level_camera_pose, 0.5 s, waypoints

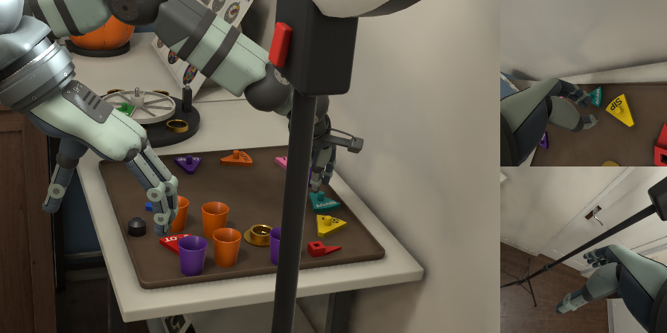R -99 351 618, 0 100 0, 100 0 -10, 81, tips 13 -10 103, 18 89 104, 3 90 105, -11 90 102. L 154 621 1219, 0 100 0, -34 0 -94, 20, tips 12 -23 104, 20 -56 105, 5 -56 105, -8 -34 55. Base. Camera 707, 3 44 90, 100 -6 0
R475588405500600500600500490081t500500500i500500500m500500500r500500500 L538655555500600500466500406020t500500500i500500500m500500500r500500500 B500500500

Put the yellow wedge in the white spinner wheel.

L543664550500600501466501406020
